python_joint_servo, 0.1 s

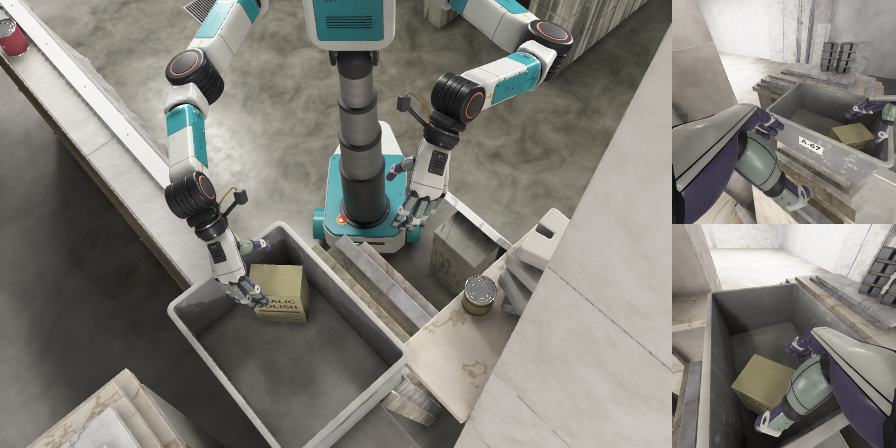R joints 87 24 -73 41 -84 60 -160, 741 -131 1218, -12 52 -85, 99 6 -11, 93, tips 15 -10 122, 21 103 119, 4 105 123, -13 105 119, -28 101 98. L joints 90 44 -66 90 77 -67 64, 633 126 1340, 6 -55 -83, -99 -13 2, 89, tips 15 5 122, 21 -99 120, 4 -100 123, -13 -100 120, -28 -98 100. Torso joints 563. Camera 1243 137 2361, -48 -10 -87, -7 99 -8
right.servo_j([1.520, 0.412, -1.274, 0.713, -1.467, 1.049, -2.785])
right.gripper.move(0.093)
right.move_thumb(0.015, -0.010, 0.122)
right.move_index(0.021, 0.103, 0.119)
right.move_middle(0.004, 0.105, 0.123)
right.move_ring(-0.013, 0.105, 0.119)
right.move_little(-0.028, 0.101, 0.098)
left.servo_j([1.566, 0.773, -1.157, 1.562, 1.343, -1.171, 1.121])
left.gripper.move(0.089)
left.move_thumb(0.015, 0.005, 0.122)
left.move_index(0.021, -0.099, 0.120)
left.move_middle(0.004, -0.100, 0.123)
left.move_ring(-0.013, -0.100, 0.120)
left.move_little(-0.028, -0.098, 0.100)
torso.move(0.563)

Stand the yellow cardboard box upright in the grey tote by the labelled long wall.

right.servo_j([1.479, 0.400, -1.278, 0.717, -1.475, 1.006, -2.793])
left.servo_j([1.566, 0.774, -1.156, 1.564, 1.343, -1.171, 1.122])
left.move_index(0.021, -0.100, 0.121)
left.move_ring(-0.013, -0.101, 0.120)
